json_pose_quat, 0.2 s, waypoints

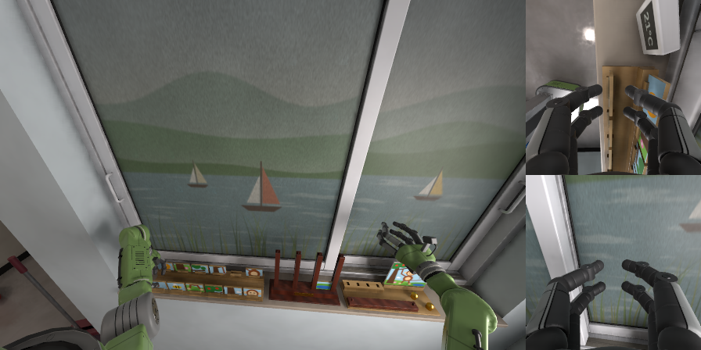R 701 -274 1263, 94 33 0, 33 -94 0, 25, tips 19 -21 146, 18 20 146, -18 20 146, -18 -20 147. L 448 608 978, 4 1 -100, 98 21 4, 31, tips 18 24 146, 18 -24 146, -18 -24 147, -18 24 147. Base. Camera 122 27 1719, 86 25 -45, 28 -96 0
{"right": {"position": [0.701, -0.274, 1.263], "rotation": [0.117, -0.698, -0.119, -0.697], "gripper": 0.025, "thumb": [0.019, -0.021, 0.146], "index": [0.018, 0.020, 0.146], "middle": [-0.018, 0.020, 0.146], "ring": [-0.018, -0.020, 0.147]}, "left": {"position": [0.448, 0.608, 0.978], "rotation": [0.013, 0.630, 0.776, 0.014], "gripper": 0.031, "thumb": [0.018, 0.024, 0.146], "index": [0.018, -0.024, 0.146], "middle": [-0.018, -0.024, 0.147], "ring": [-0.018, 0.024, 0.147]}, "base": [0.000, 0.000, 0.000]}

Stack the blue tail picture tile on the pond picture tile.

{"right": {"rotation": [0.118, -0.697, -0.119, -0.697], "ring": [-0.018, -0.020, 0.146]}, "left": {"position": [0.449, 0.606, 0.978], "gripper": 0.032, "thumb": [0.018, 0.024, 0.147], "index": [0.018, -0.023, 0.146], "middle": [-0.018, -0.023, 0.147], "ring": [-0.018, 0.023, 0.147]}}
